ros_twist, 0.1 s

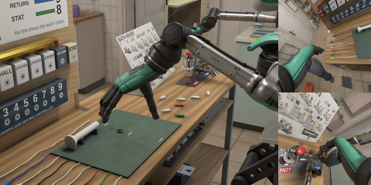R 554 -575 160, 2 -20 -98, 92 -38 9, 18, tips 15 31 124, 24 63 125, 6 65 126, -10 41 58, -21 39 53. L 312 493 274, 1 0 -100, -88 -47 -1, 96, tips 15 12 123, 21 -106 124, 4 -106 125, -13 -107 122, -28 -104 102. Base. Camera -101 1195 648, 45 -81 -36, -88 -48 0

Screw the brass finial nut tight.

right_twist: {linear: {x: 0.007, y: 0.003, z: 0.003}, angular: {x: -0.07, y: 0.02, z: -0.15}}
right_gripper: {position: 0.003}
right_thumb: {thumb_x: 0.000, thumb_y: 0.000, thumb_z: 0.000}
right_index: {index_x: 0.000, index_y: 0.000, index_z: 0.000}
right_middle: {middle_x: 0.000, middle_y: 0.000, middle_z: 0.000}
right_ring: {ring_x: 0.000, ring_y: 0.000, ring_z: 0.000}
right_little: {little_x: 0.000, little_y: 0.000, little_z: 0.000}
left_twist: {linear: {x: 0.000, y: 0.000, z: 0.000}, angular: {x: 0.00, y: 0.00, z: 0.00}}
left_gripper: {position: 0.096}
left_thumb: {thumb_x: 0.000, thumb_y: 0.000, thumb_z: 0.000}
left_index: {index_x: 0.000, index_y: 0.000, index_z: 0.000}
left_middle: {middle_x: 0.000, middle_y: 0.000, middle_z: 0.000}
left_ring: {ring_x: 0.000, ring_y: 0.000, ring_z: 0.000}
left_little: {little_x: 0.000, little_y: 0.000, little_z: 0.000}
cmd_vel: {linear: {x: 0.000, y: 0.000}, angular: {z: 0.00}}
